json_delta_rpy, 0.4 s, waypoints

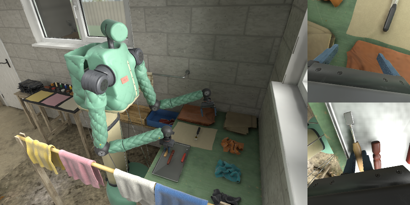R 442 -13 823, 0 0 -100, 100 0 0, 19. L 684 470 912, 26 -33 -91, -97 -9 -25, 110. Base. Camera 836 -1029 1974, -37 77 -53, 92 40 -6

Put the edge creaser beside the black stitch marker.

{"right": {"position": {"x": 2.1, "y": 4.1, "z": 27.0}, "rotation": {"roll": 0.0, "pitch": -0.1, "yaw": 0.0}, "grip": 0.13}, "left": {"position": {"x": 0.1, "y": 0.1, "z": 0.0}}}
